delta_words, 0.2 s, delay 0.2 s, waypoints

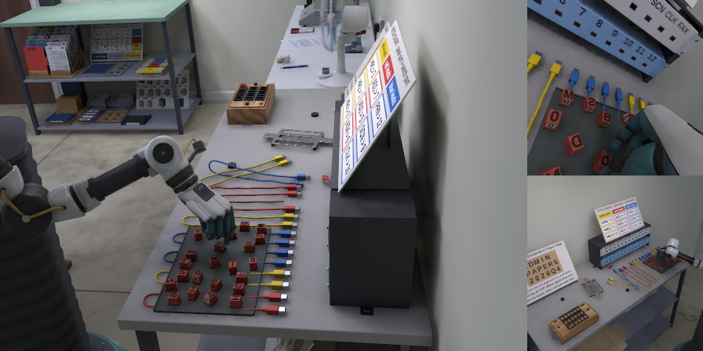R -145 686 982, 0 100 0, 88 0 -48, 14, tips 15 27 124, 15 67 125, 7 43 74, -10 40 66, -22 39 59. Base. Camera 1570, -3 48 88, 100 7 0

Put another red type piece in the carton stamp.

R down 14 tipaway 0 close 1t500501500i500499500m500500500r500501500l500500500 B499500499
